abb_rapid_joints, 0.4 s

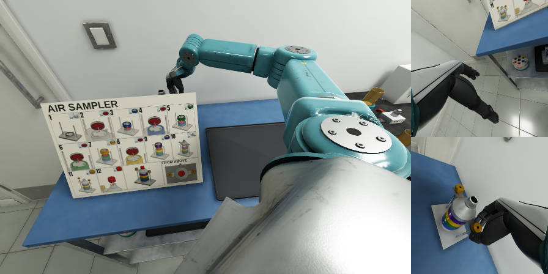R joints 91 70 -83 88 69 -59 32, 571 -463 1000, -1 -1 -100, 99 -17 -1, 27, tips 15 25 124, 21 68 125, 4 68 125. L joints 5 10 -12 144 0 -106 16, 364 196 892, -6 0 -100, -100 0 6, 96, tips 15 12 123, 21 -106 124, 4 -106 125. Torso joints 304. Base. Head -53 46. Camera 118 -64 1361, 42 -55 -72, -80 -61 0
T_ROB_R: MoveAbsJ [91.0,70.4,-83.1,88.0,69.0,-59.2,31.9], vmax, fine, tool0;
T_ROB_R: g_MoveTo 27.3;
T_ROB_R: Set_thumb [14.6,25.3,124.5];
T_ROB_R: Set_index [21.2,67.6,125.3];
T_ROB_R: Set_middle [4.2,67.7,125.4];
T_ROB_L: MoveAbsJ [4.6,10.0,-12.5,143.9,0.5,-106.5,16.0], vmax, fine, tool0;
T_ROB_L: g_MoveTo 96.0;
T_ROB_L: Set_thumb [15.1,12.0,123.1];
T_ROB_L: Set_index [21.2,-105.7,124.2];
T_ROB_L: Set_middle [4.1,-106.2,125.3];
Set_torso [304.4];
Set_base [0.0,0.0,0.0];
Set_head [-52.7,45.9];

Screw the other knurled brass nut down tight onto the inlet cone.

T_ROB_R: MoveAbsJ [89.7,66.8,-79.4,68.5,105.2,-60.6,-33.9], vmax, fine, tool0;
T_ROB_R: g_MoveTo 27.5;
T_ROB_R: Set_thumb [14.7,25.3,124.5];
T_ROB_R: Set_index [21.2,67.7,125.2];
T_ROB_R: Set_middle [4.2,67.6,125.3];
T_ROB_L: MoveAbsJ [4.8,9.9,-12.5,144.0,0.5,-106.7,15.9], vmax, fine, tool0;
Set_base [0.1,0.1,0.0];
